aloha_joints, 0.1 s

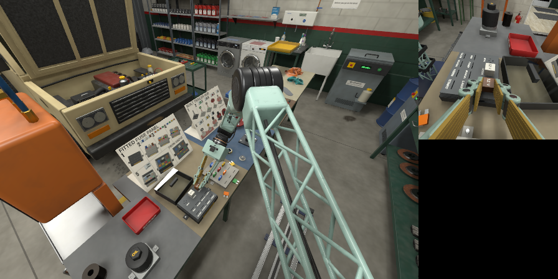R joints -43 68 79 32 77 22, 441 619 74, -77 0 -64, 0 100 0, 27. Torso joints 295. Camera 47 260 871, 60 44 -67, 59 -80 0
[-0.746, 1.192, 1.377, 0.562, 1.336, 0.386, 0.15, 0.295]

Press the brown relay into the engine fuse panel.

[-0.747, 1.190, 1.378, 0.562, 1.336, 0.386, 0.21, 0.295]
